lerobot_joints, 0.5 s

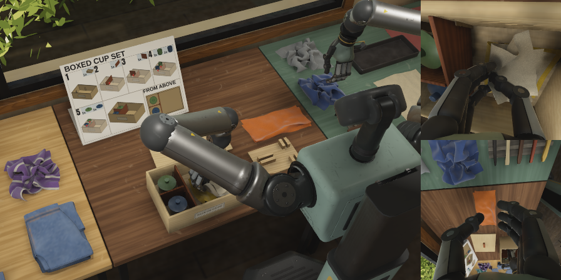R joints 142 44 -129 108 -72 37 -32, 501 -250 245, 0 14 -99, -100 -1 0, 24, tips 0 -22 145, 23 20 146, 0 20 146, -23 20 147. L joints 125 47 -136 138 -73 0 -98, 369 306 55, 1 21 -98, 1 -98 -21, 0, tips 0 5 145, 23 0 145, 0 -11 149, -23 3 145. Torso joints 612. Base. Camera -522 776 1554, 55 -30 -78, -42 -91 5
{"right_j1.pos": 141.6, "right_j2.pos": 43.9, "right_j3.pos": -129.0, "right_j4.pos": 107.6, "right_j5.pos": -72.3, "right_j6.pos": 37.4, "right_j7.pos": -31.7, "right_grip.pos": 19, "right_thumb_x.pos": 0.0, "right_thumb_y.pos": -21.7, "right_thumb_z.pos": 144.8, "right_index_x.pos": 23.0, "right_index_y.pos": 20.0, "right_index_z.pos": 146.3, "right_middle_x.pos": 0.0, "right_middle_y.pos": 20.1, "right_middle_z.pos": 146.2, "right_ring_x.pos": -23.0, "right_ring_y.pos": 20.3, "right_ring_z.pos": 146.6, "left_j1.pos": 125.3, "left_j2.pos": 47.4, "left_j3.pos": -135.9, "left_j4.pos": 137.6, "left_j5.pos": -73.0, "left_j6.pos": 0.5, "left_j7.pos": -98.4, "left_grip.pos": 0, "left_thumb_x.pos": 0.0, "left_thumb_y.pos": 5.5, "left_thumb_z.pos": 145.1, "left_index_x.pos": 23.0, "left_index_y.pos": 0.5, "left_index_z.pos": 145.1, "left_middle_x.pos": 0.0, "left_middle_y.pos": -11.3, "left_middle_z.pos": 149.1, "left_ring_x.pos": -23.0, "left_ring_y.pos": 3.3, "left_ring_z.pos": 145.2, "t1.pos": 612.1, "forward.pos": 0.0, "left.pos": 0.0, "turn_left.pos": 0.0}

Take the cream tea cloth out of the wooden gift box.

{"right_j1.pos": 141.6, "right_j2.pos": 43.9, "right_j3.pos": -129.0, "right_j4.pos": 107.6, "right_j5.pos": -72.3, "right_j6.pos": 37.4, "right_j7.pos": -31.7, "right_grip.pos": 19, "right_thumb_x.pos": 0.0, "right_thumb_y.pos": -22.4, "right_thumb_z.pos": 144.5, "right_index_x.pos": 23.0, "right_index_y.pos": 20.1, "right_index_z.pos": 146.2, "right_middle_x.pos": 0.0, "right_middle_y.pos": 20.8, "right_middle_z.pos": 146.1, "right_ring_x.pos": -23.0, "right_ring_y.pos": 20.4, "right_ring_z.pos": 146.6, "left_j1.pos": 130.2, "left_j2.pos": 48.6, "left_j3.pos": -130.8, "left_j4.pos": 139.3, "left_j5.pos": -73.5, "left_j6.pos": 9.0, "left_j7.pos": -97.4, "left_grip.pos": 0, "left_thumb_x.pos": 0.0, "left_thumb_y.pos": -3.8, "left_thumb_z.pos": 140.9, "left_index_x.pos": 23.0, "left_index_y.pos": 1.1, "left_index_z.pos": 145.0, "left_middle_x.pos": 0.0, "left_middle_y.pos": 0.1, "left_middle_z.pos": 144.9, "left_ring_x.pos": -23.0, "left_ring_y.pos": 3.9, "left_ring_z.pos": 144.9, "t1.pos": 612.1, "forward.pos": 0.0, "left.pos": 0.0, "turn_left.pos": 0.0}
